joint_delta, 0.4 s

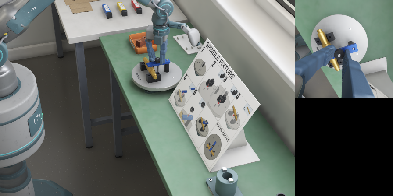R joints -28 49 79 0 52 129, 611 305 113, 0 0 -100, 98 -19 0, 25. Torso joints 178. Base. Camera 756 -1378 1235, -9 78 -62, 99 12 0

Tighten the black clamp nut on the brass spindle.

R501503493500510505511 B500500500
